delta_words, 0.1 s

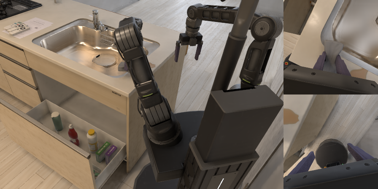R 278 654 1077, 0 100 0, 97 0 23, 110. L -51 730 1088, -14 99 4, 29 0 96, 31. Camera 1641, 3 65 76, 100 -4 0

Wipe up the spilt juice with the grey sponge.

R right 0 L right 47 down 1 away 28 cw 7 close 3
